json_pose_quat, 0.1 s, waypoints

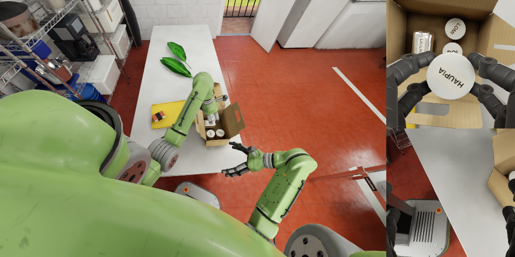R 322 -54 229, -10 76 -64, 99 7 -7, 126, tips 18 -74 147, 18 74 147, -18 74 147, -18 -74 147. L 504 103 239, 16 -23 -96, -81 -58 0, 34, tips 19 26 146, 18 -24 146, -18 -24 146, -18 24 146. Base. Camera 91 28 828, 44 21 -87, 43 -90 0
{"right": {"position": [0.322, -0.054, 0.229], "rotation": [0.334, -0.629, -0.650, -0.266], "gripper": 0.126, "thumb": [0.018, -0.074, 0.147], "index": [0.018, 0.074, 0.147], "middle": [-0.018, 0.074, 0.147], "ring": [-0.018, -0.074, 0.147]}, "left": {"position": [0.504, 0.103, 0.239], "rotation": [0.066, 0.880, -0.453, 0.127], "gripper": 0.034, "thumb": [0.019, 0.026, 0.146], "index": [0.018, -0.024, 0.146], "middle": [-0.018, -0.024, 0.146], "ring": [-0.018, 0.024, 0.146]}, "base": [0.000, 0.000, 0.000]}

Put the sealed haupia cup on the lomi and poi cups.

{"right": {"rotation": [0.333, -0.629, -0.650, -0.266]}, "left": {"position": [0.521, 0.067, 0.199], "rotation": [0.069, 0.877, -0.457, 0.129], "gripper": 0.019, "thumb": [0.019, 0.022, 0.145], "index": [0.018, -0.019, 0.145], "middle": [-0.018, -0.018, 0.144], "ring": [-0.018, 0.017, 0.143]}, "base": [0.000, 0.001, -0.001]}
